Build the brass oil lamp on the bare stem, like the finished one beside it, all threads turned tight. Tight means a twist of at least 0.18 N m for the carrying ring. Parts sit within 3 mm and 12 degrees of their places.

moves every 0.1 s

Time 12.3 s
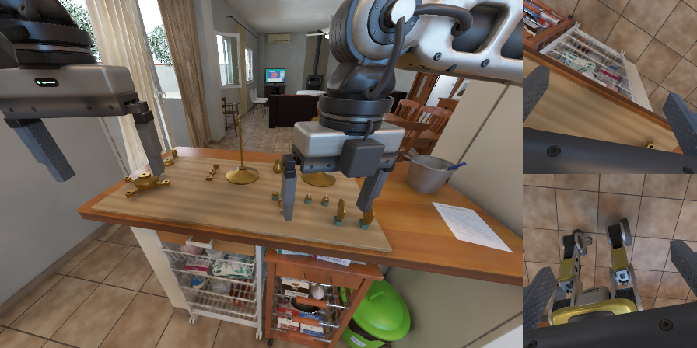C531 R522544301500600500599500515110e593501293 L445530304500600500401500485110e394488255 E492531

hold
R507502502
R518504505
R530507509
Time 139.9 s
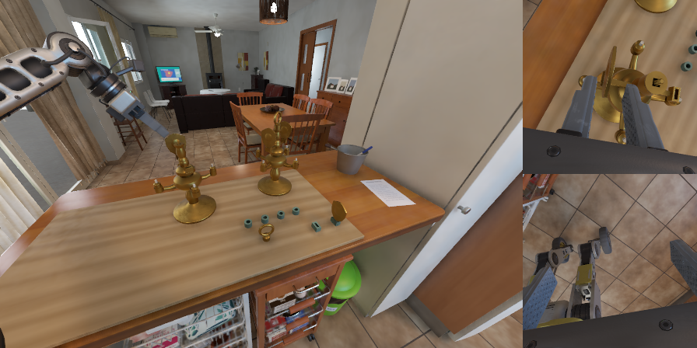C531 R594554274500600500594500466110e625520212 L428536371547582534558500419026e385523290 E520531

L530489487498489502500
L544501489498487502500
L548510491498487502500
L548515492498487502500e510489510
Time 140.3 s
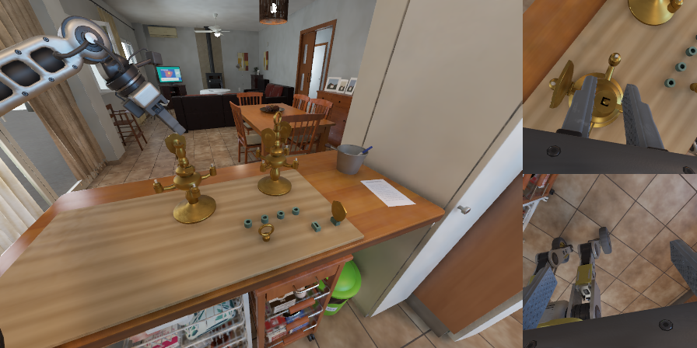C531 R594554274500600500594500466110e625520212 L442535366539584538571500429026e387521292 E520531

L547516492498487502500
L547516491498487501500
L547518491498486501500
L547519491497486501500
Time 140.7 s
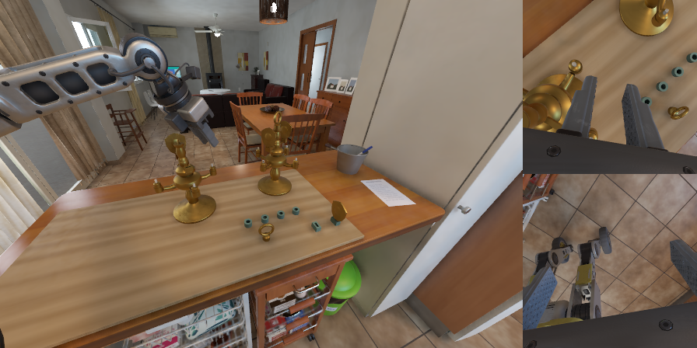C531 R594554274500600500594500466110e625520212 L466543362526586543585501447026e394515299 E520531

L547518491497487501500e532481522
L547518491498487501500e537481522
L547518491498486500500e542483522
L547518491497486500500
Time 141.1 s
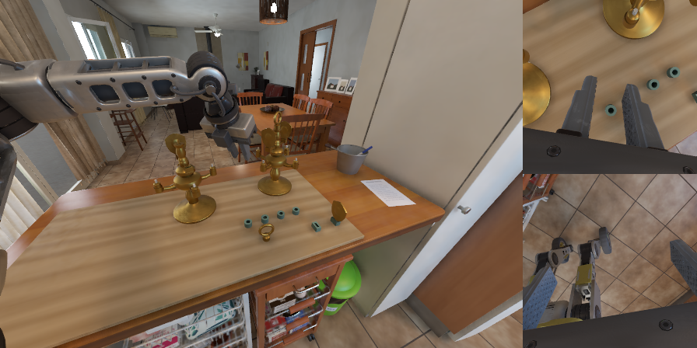C531 R594554274500600500594500466110e625520212 L487551359516588544594500465026e410507309 E520531

L547518491497487500500
L547518490498487501500
L547517490498486500500
L547517490497486500500
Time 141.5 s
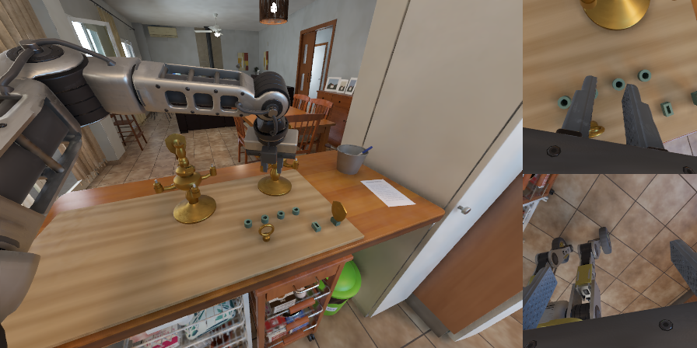C531 R594554274500600500594500466110e625520212 L505558355507590543598501482026e433504317 E520531

L547518490497487500500e557501505
L547518490498487500500e557504501
L547518490498487500500e557508497
L548518490497487499500
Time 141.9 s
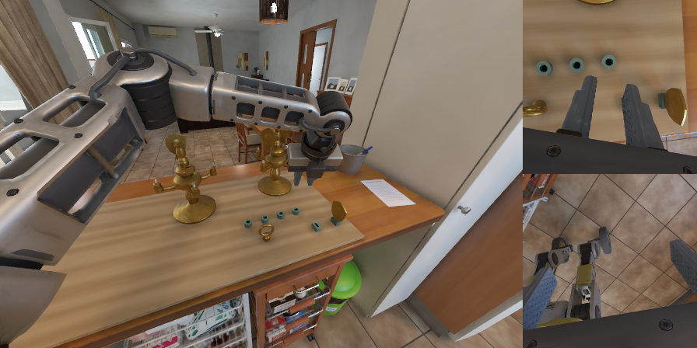C531 R594554274500600500594500466110e625520212 L528567350497592539600501506026e459506318 E520531

L547518490497487499500
L545517490498488499500
L543516491498489499500
L537513492498490499500
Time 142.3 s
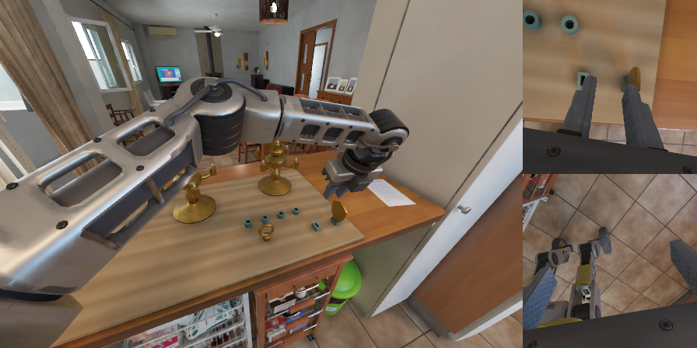C531 R594554274500600500594500466110e625520212 L546574347492593535597500522026e483514312 E520531

L530510494499492499500
L517506497500495499500
hold
hold
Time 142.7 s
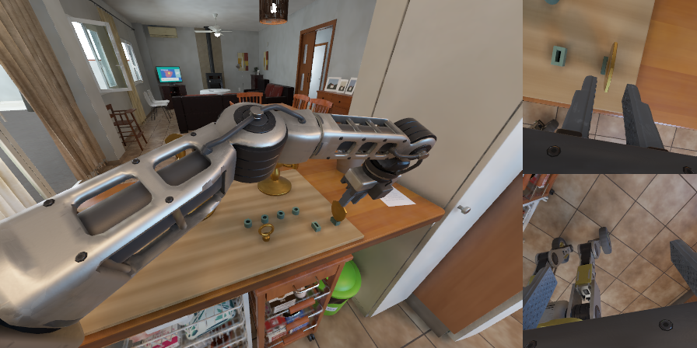C531 R594554274500600500594500466110e624520212 L557578344489594532595500532026e494520306 E520531

hold
L499509504
L497519508500499500500
L496523510
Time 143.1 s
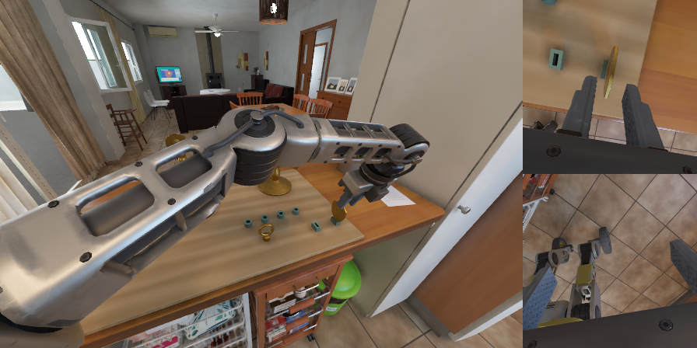C531 R594554274500600500594500466110e625520212 L556582346489594532594500533026e494522307 E520531

L497522509
L498521507
L498518506
L499510504
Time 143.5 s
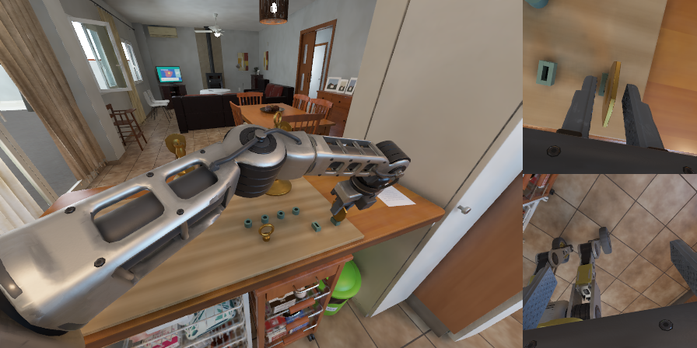C531 R594554274500600500594500466110e625520212 L555591349489594532594500533026e494528308 E520531

L500503501
hold
L500500499500500500474
hold
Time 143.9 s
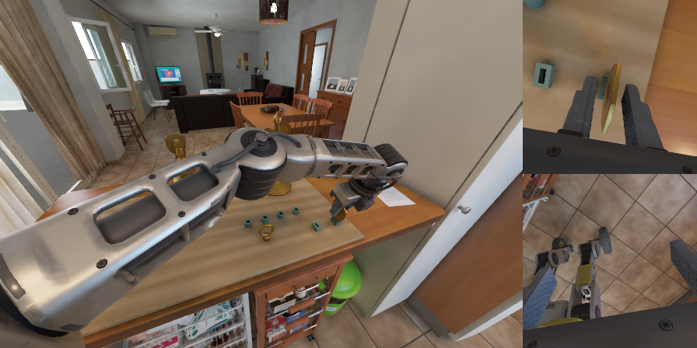C531 R594554274500600500594500466110e625520212 L555592350489594532594500533012e494528308 E520531

hold
hold
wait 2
L500489500
L498478500
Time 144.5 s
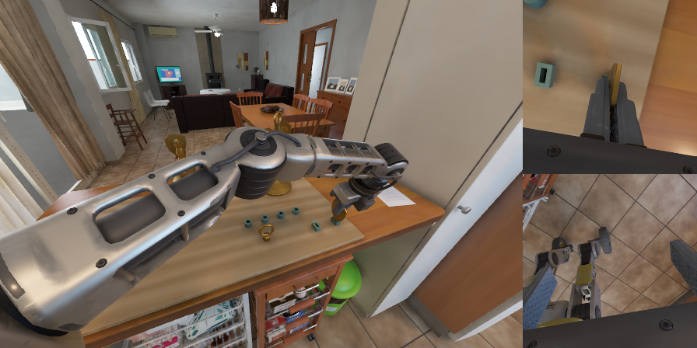C531 R594554274500600500594500466110e625520212 L555590350489594532594500533003e494527307 E520531

L491471500500503500500
L481471501500507500500
L467475501500511500500
L456480500500515501500
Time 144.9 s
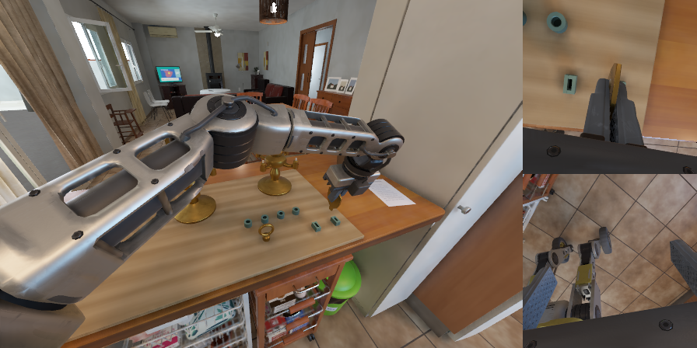C531 R594554274500600500594500466110e625520212 L546578350492594534597500524003e481516314 E520531

L452482500499517501500
L452482500499517500500
L452482500499517500500
L451482500500517501500
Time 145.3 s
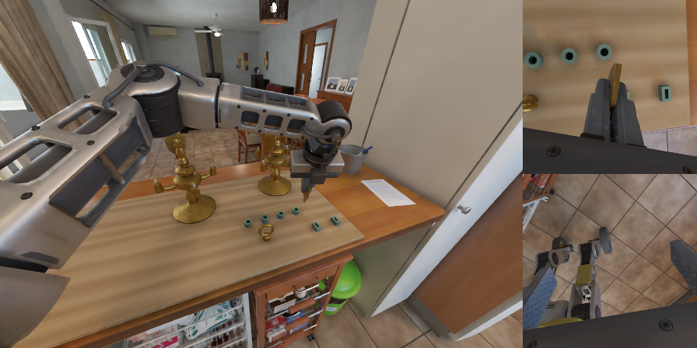C531 R594554274500600500594500466110e625520212 L525570349501594534600500498003e454508320 E520531

L451483500500517501500e441490497
L452483500499517500500
L452482500499516500500
L452482499500516501500
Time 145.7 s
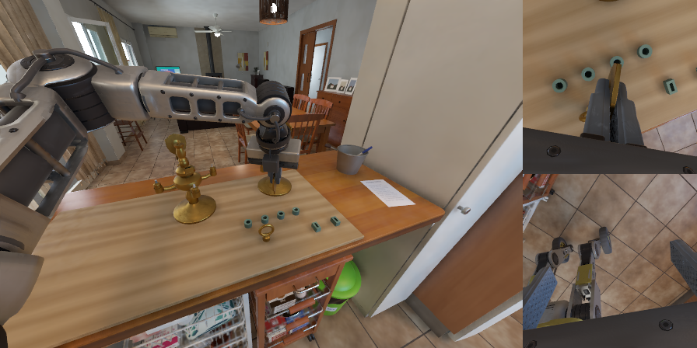C531 R594554274500600500594500466110e625520211 L504562349510594533596499473003e428506317 E520531

L452482499500517501500
L452482499500517500500
L452483500499517500500
L452482500500517501500
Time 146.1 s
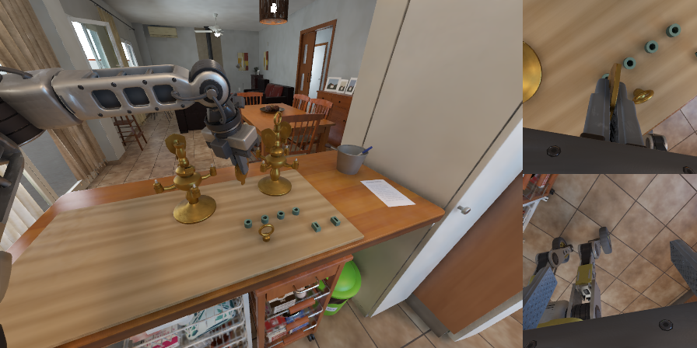C531 R594554274500600500594500466110e625520211 L485555349517594530588500452003e406511308 E520531

L452482499500517501500
L452482499500517500500
L452483499500516500500
L454483499500516501500
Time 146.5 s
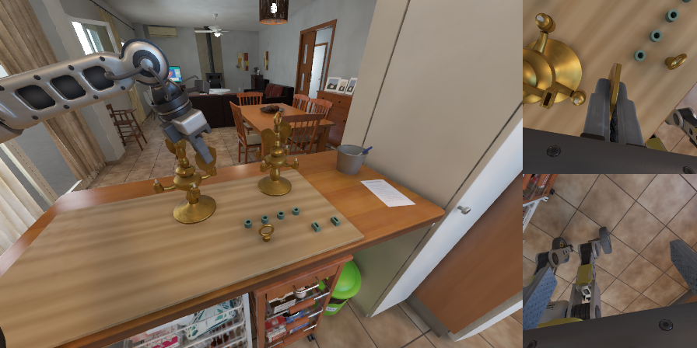C531 R594554274500600500594500466110e625520211 L461547348525594524570500429003e391518297 E520531

L462486499500514501500
L473490499499510500500
L486494500500505500500
hold
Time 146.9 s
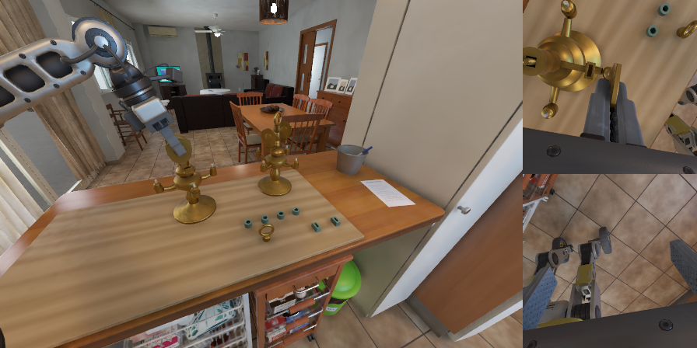C531 R594554274500600500594500466110e625520211 L449542347528594520559500419003e386521291 E520531

L500500501
hold
L500500501
L499502507e502495501
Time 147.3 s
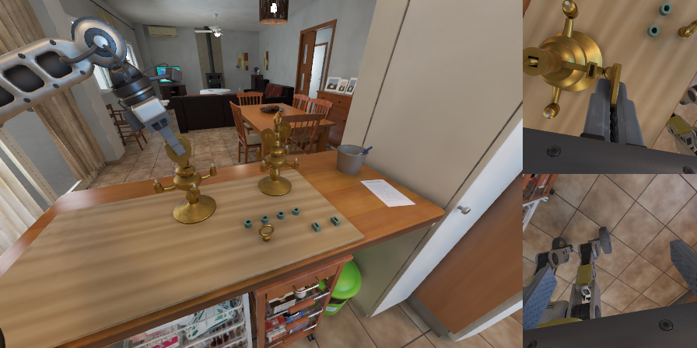C531 R594554274500600500594500466110e625520211 L449542348528594520559500419003e386521292 E520531

L499505514
L499506516500501500500
L499506515
L499505509
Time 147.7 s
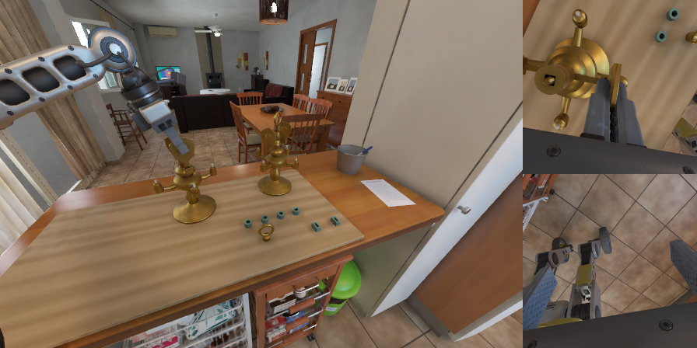C531 R594554274500600500594500466110e625520211 L448544354528594520558500418003e388520293 E520531

L500504502
L500503499
L501502499
L501502499
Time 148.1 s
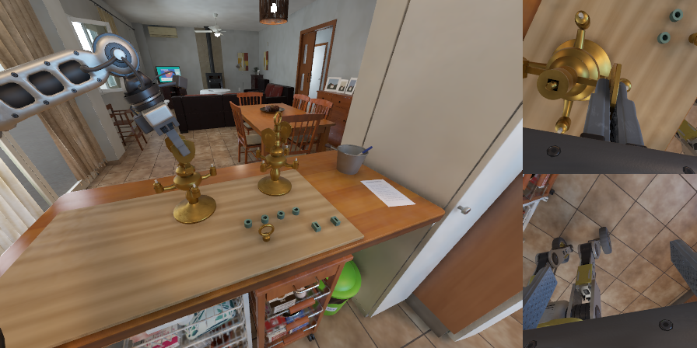C531 R594554274500600500594500466110e625520212 L448546354528594520558500418003e388520293 E520531

L502501498
L502501497
L502501497
L500502500
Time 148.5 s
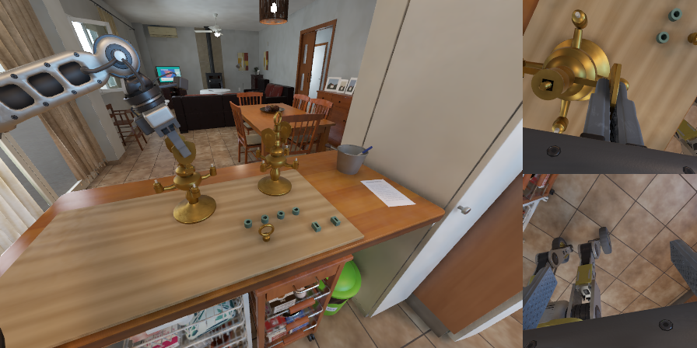C531 R594554274500600500594500466110e625520212 L449546354528594520558500418003e388520293 E520531

L499504501
L499506501
L499507501
hold
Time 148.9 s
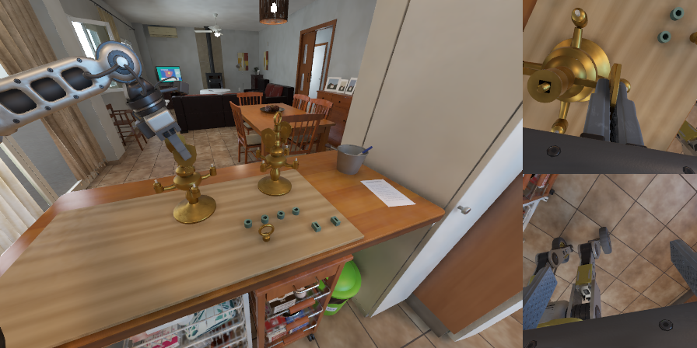C531 R594554274500600500594500466110e625520212 L449549354528594520558500418003e387521293 E520531

L500501500
hold
hold
hold
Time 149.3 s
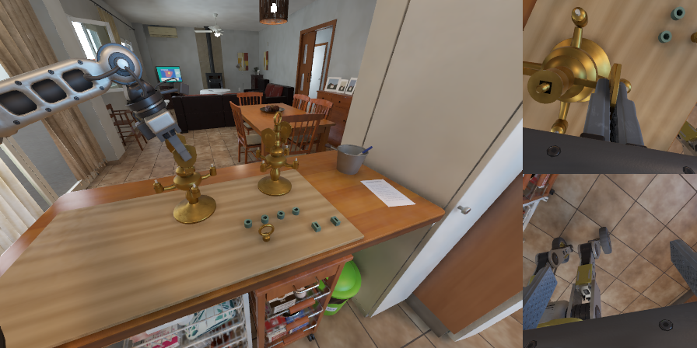C531 R594554274500600500594500466110e625520212 L449549354528594520558500418003e387521293 E520531

hold
hold
L500500500500500500523
hold
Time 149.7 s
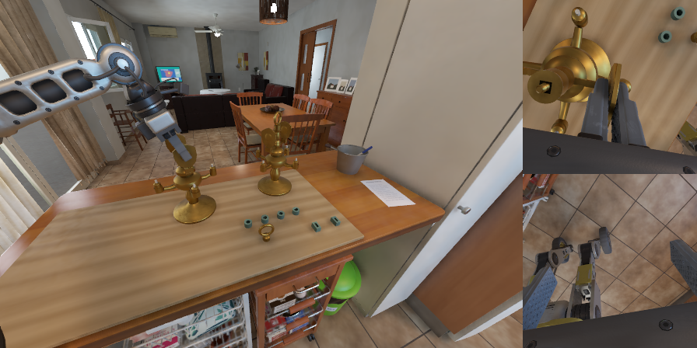C531 R594554274500600500594500466110e625520212 L449549354528594520558500418021e387521293 E520531

hold
hold
L499496499
L495485497
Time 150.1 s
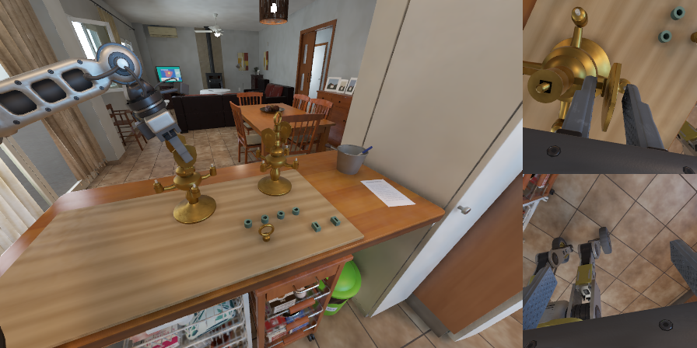C531 R594554274500600500594500466110e625520212 L449548354528594520558500418026e387521293 E520531

L494473493
L496466489499502501500
L505475486498504503505
L522501486497506505500
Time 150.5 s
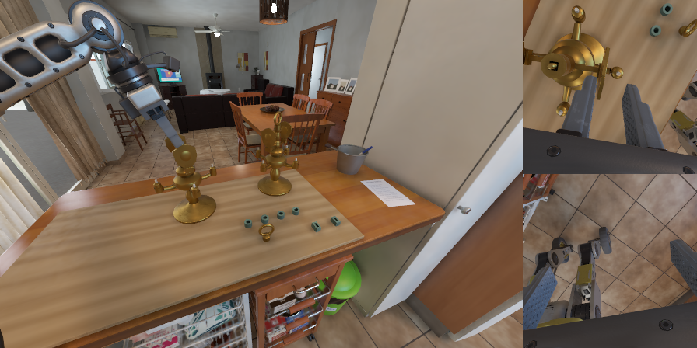C531 R594554274500600500594500466110e625520212 L448536349527595518555500417028e389518294 E520531

L534523487496507506507
L538533488496508506500e514493514
L538535489497508506500e517492515
L537534489498508505500
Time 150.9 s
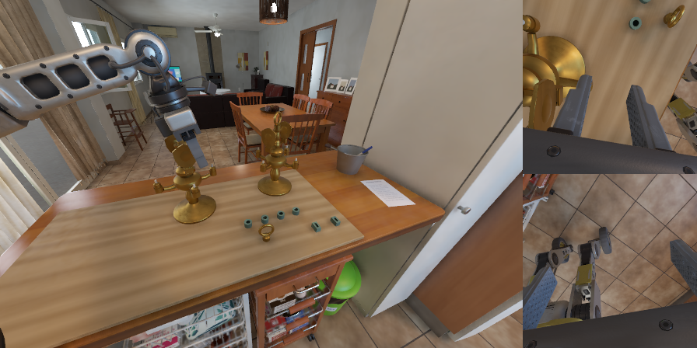C531 R594554274500600500594500466110e625520212 L464549344519598510546500411035e395515300 E520531

L537534489497508505504
L537534489497507506500
L537534489498508506500
L537533489498508506500
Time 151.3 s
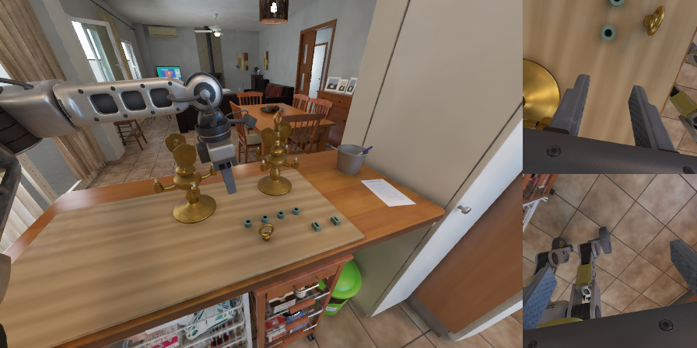C531 R594554274500600500594500466110e625520212 L480564339511599504534500406039e407513309 E520531

L537533489498507506500
L537533489498507505500e540500519
L534531491499507505500
L527524493499506504500
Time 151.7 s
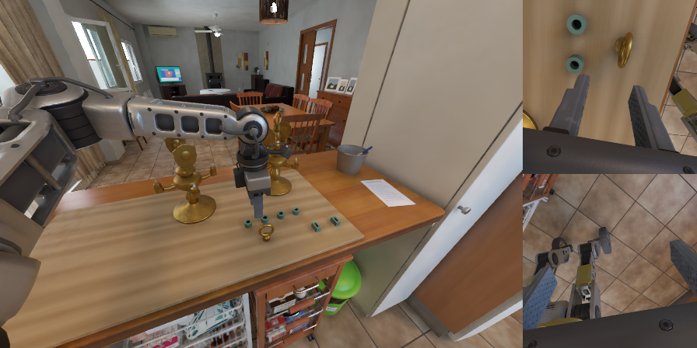C531 R594554274500600500594500466110e625520212 L494577335504600501525500403039e425514318 E520531

L518517494499504503500
L508508497500502501500
hold
hold
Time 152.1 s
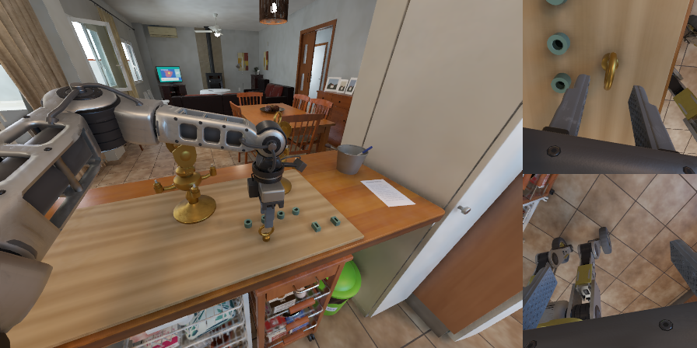C531 R594554274500600500594500466110e625520212 L501583333500600500520500402039e431515320 E520531

hold
L500509501500498500500
L501520500500497500500
L501525500500498500500
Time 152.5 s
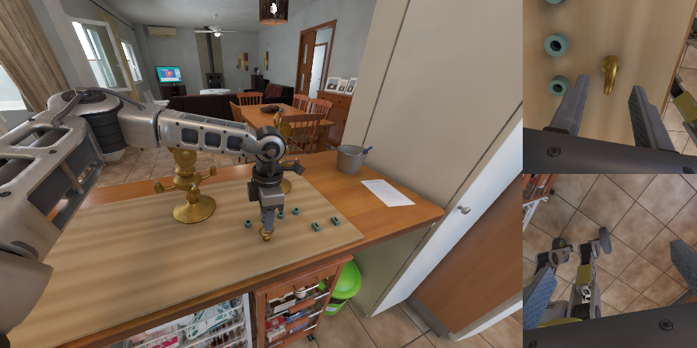C531 R594554274500600500594500466110e625520212 L501587333500600500523500403039e431517321 E520531

L500524500
L500522500
L500519500
L500511500
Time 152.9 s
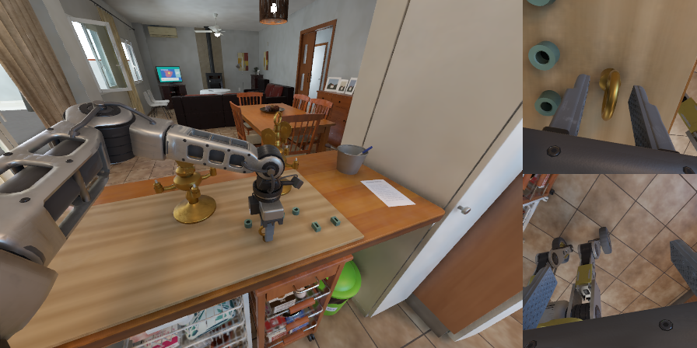C531 R594554274500600500594500466110e625520212 L501597333500600500523500403039e433522322 E520531

hold
L500500500
L500500500500500500461
hold
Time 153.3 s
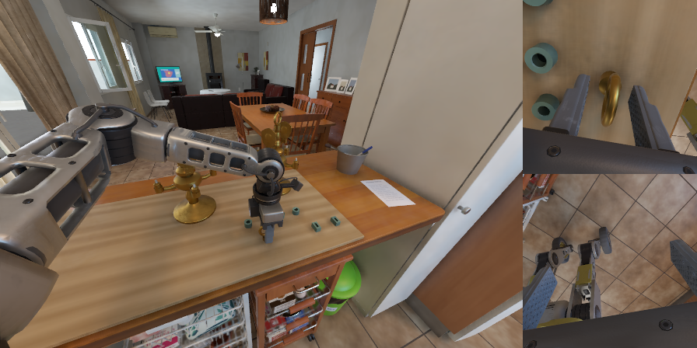C531 R594554274500600500594500466110e625520212 L501598333500600500523500403025e433522322 E520531

hold
hold
hold
hold
L499488501
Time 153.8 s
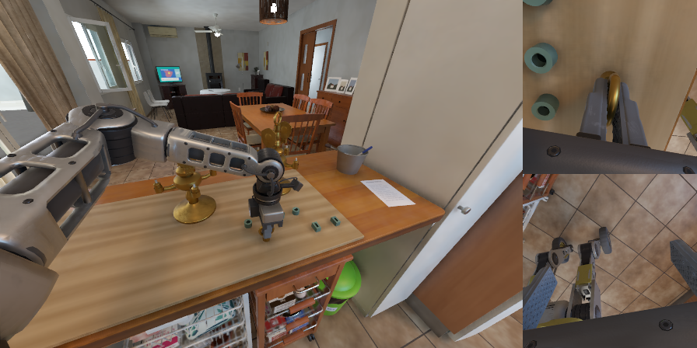C531 R594554274500600500594500466110e625520212 L501597333500600500523500403007e433522322 E520531

L497475502500501500500
L492466506500503500500
L485461510500506500500e484482492
L480458513500508500500
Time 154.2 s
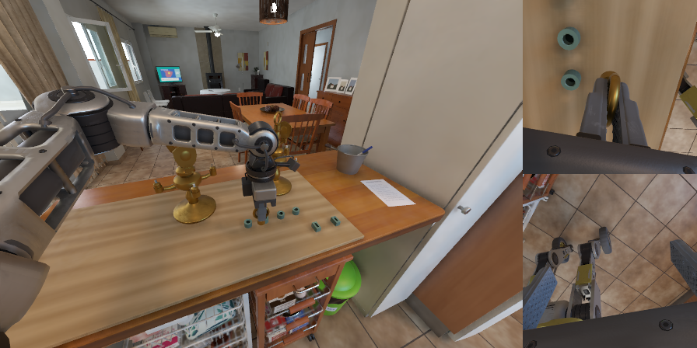C531 R594554274500600500594500466110e625520211 L496582337500600500517500401007e428516320 E520531

L477457515500509500500
L476458516500510500500
L476458516500510500500
L476458516500510501500
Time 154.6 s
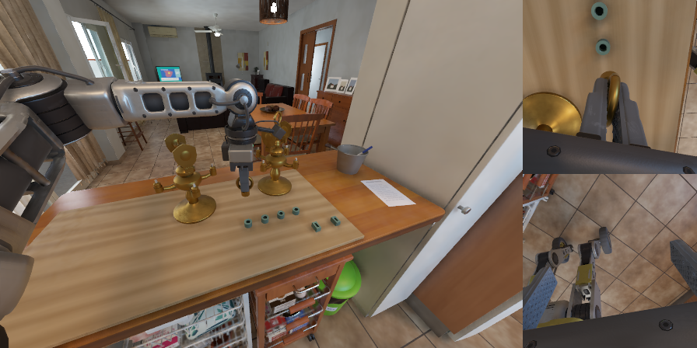C531 R594554274500600500594500466110e625520212 L485563343500600500502500400007e420511315 E520531

L475459517500510501500
L473461518500510500500
L470463520500510500500e491490492
L467468522500510501500e493491493
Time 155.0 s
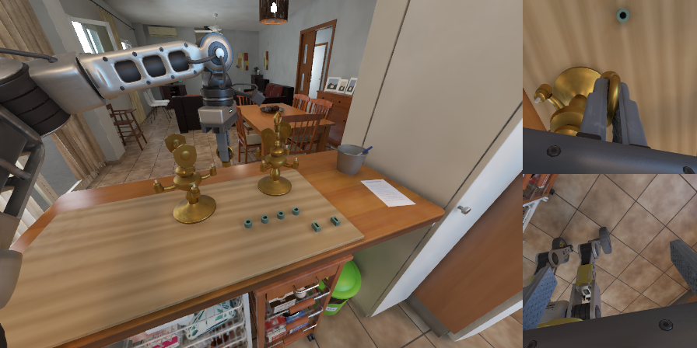C531 R594554274500600500594500466110e625520212 L475548350500600500488500401007e415507312 E520531

L466471523500511501500e495494494
L463475524500511500500e496497496
L461479526500511500500e497497497
L460484527500510500500e499496498
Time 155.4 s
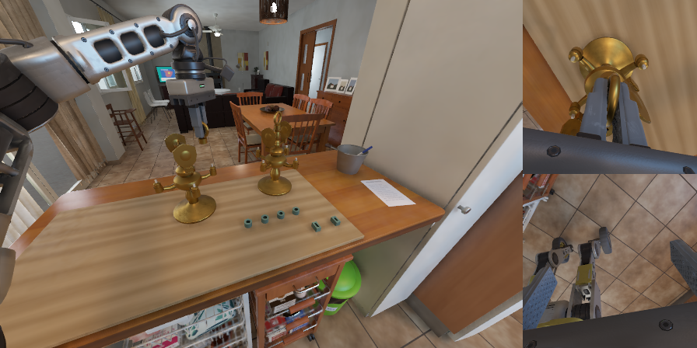C531 R594554274500600500594500466110e625520212 L458536361501600500472500404007e413505310 E520531

L462488525500509501500e502493497
L468491521501508501500e504493499
L476493516501506501500
L488497509
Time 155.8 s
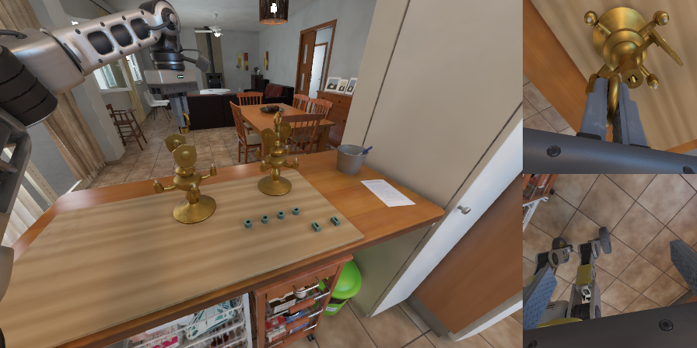C531 R594554274500600500594500466110e625520212 L443532371500600500461500408007e415503310 E520531

L497500503500501500500
hold
hold
L497500493
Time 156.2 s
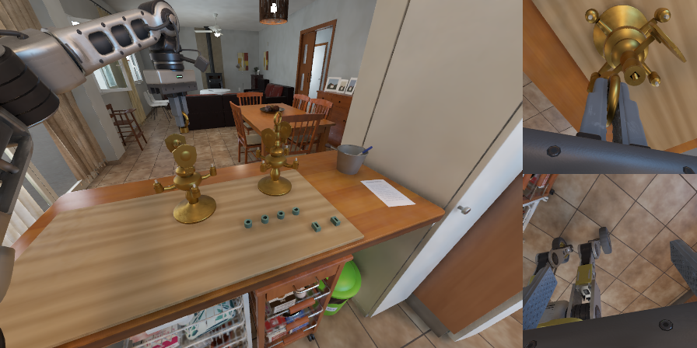C531 R594554274500600500594500466110e625520212 L443532371500600500460500408007e415503310 E520531

L494501486501501500500
L493503484
L494505486
L497506492499500500500
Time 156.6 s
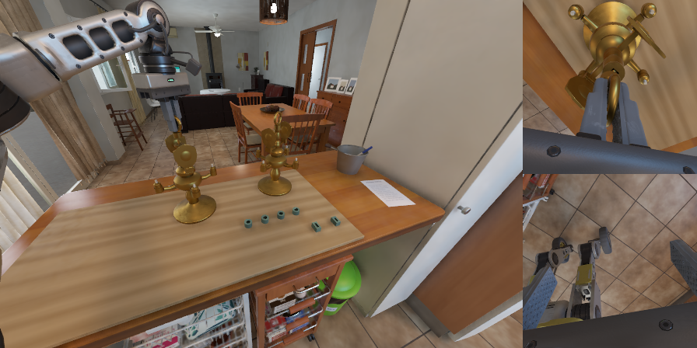C531 R594554274500600500594500466110e625520212 L440534364500600501460501409007e407505306 E520531

L499506497
L500507500
L500507500
hold
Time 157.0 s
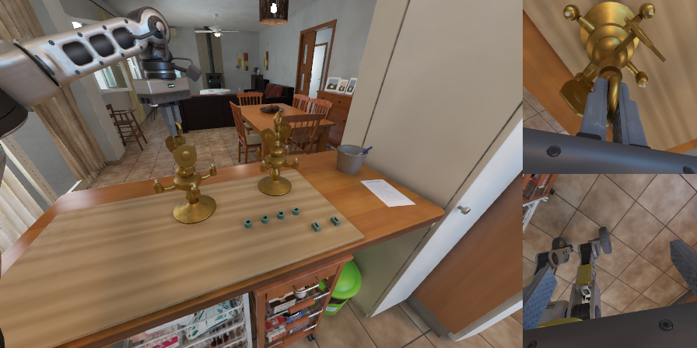C531 R594554274500600500594500466110e625520212 L440537364500600500460500409007e406507306 E520531

hold
hold
L500501501
L500502501500504500500
L500502501500523500500
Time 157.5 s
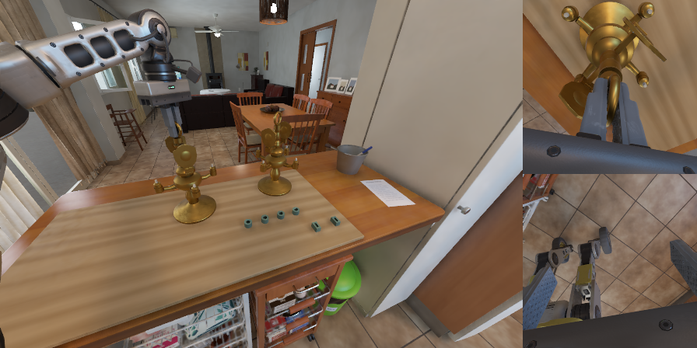C531 R594554274500600500594500466110e625520212 L440537364500600500453500412007e406507306 E520531

L500501501500543500500
L500501501500552500500
L500500501500554500500e500500500
L500500501500554500500
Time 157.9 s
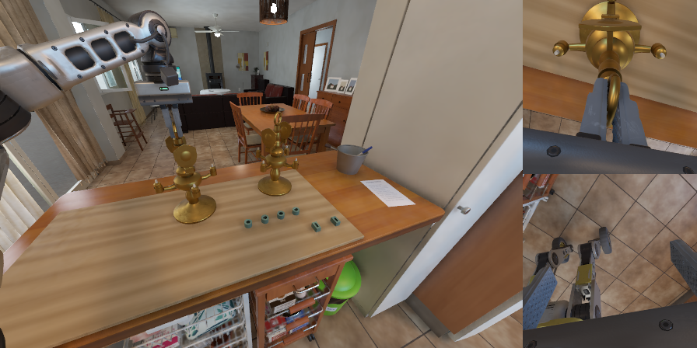C531 R594554274500600500594500466110e625520212 L440537364500600500405500469007e405508307 E520531

L500500501500550500540
L500500501500532500540
L500500501500512500540
L500500500500502500519
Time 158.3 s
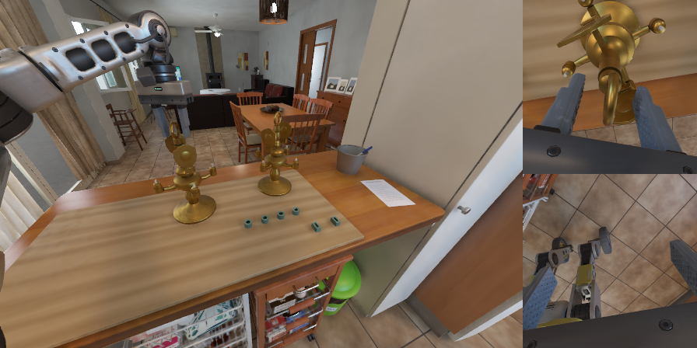C531 R594554274500600500594500466110e625520211 L440537364500600500400500507047e405509307 E520531

hold
L500500500
L499499499
L491496490500496500500
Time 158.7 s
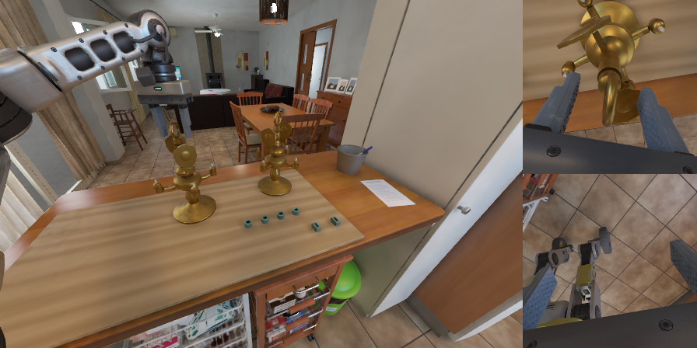C531 R594554274500600500594500466110e625520211 L440537363500600500400500506056e405509306 E520531

L482493481500493500500
L477495483500492500500
L477499492499492500500
L478501501499492500500
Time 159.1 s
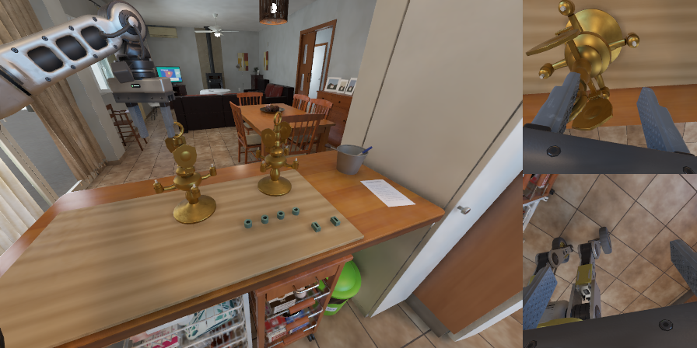C531 R594554274500600500594500466110e625520212 L430536358500600500400500494056e398511302 E520531

L480500507500491500500
L486500513500491500500
L494500517500492500500
L503501518500492501500e514491508
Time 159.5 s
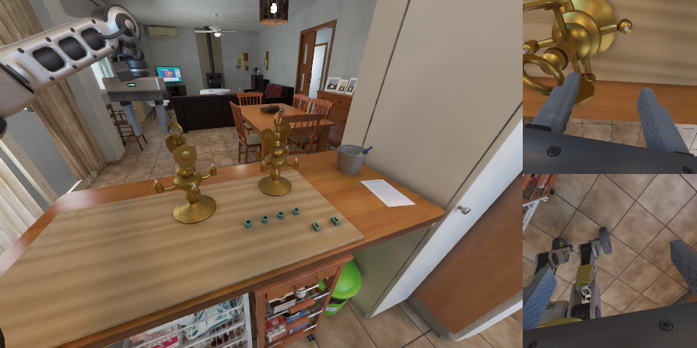C531 R594554274500600500594500466110e625520212 L425535363501600500402500483056e399511303 E520531

L511501516500492501500
L518500510500492500500
L523500503500492500500
L523500493501492500500
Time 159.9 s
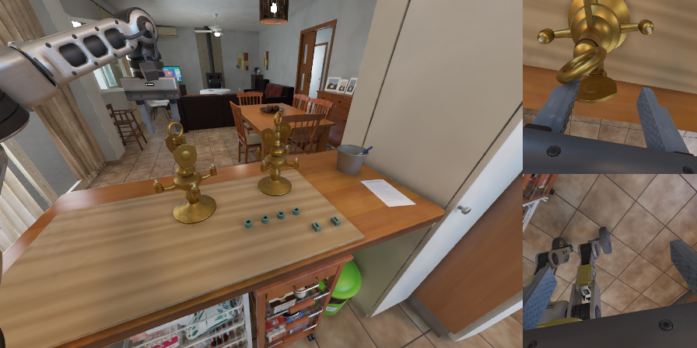C531 R594554274500600500594500466110e625520212 L433536367500600500405499469056e405508306 E520531

L519500486501492500500
L512500480500492499500e490499492
L505500477500492499500e486497487
L496499477500492500500
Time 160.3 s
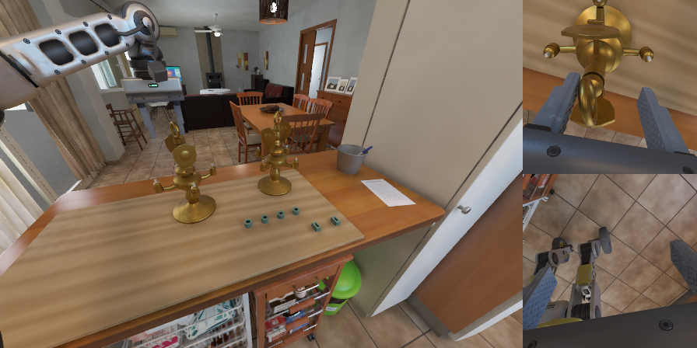C531 R594554274500600500594500466110e625520212 L437535358500600501410500457056e401507302 E520531

L489500480499492500500
L483500488499492500500
L479500495500492500500
L481500504500491500500
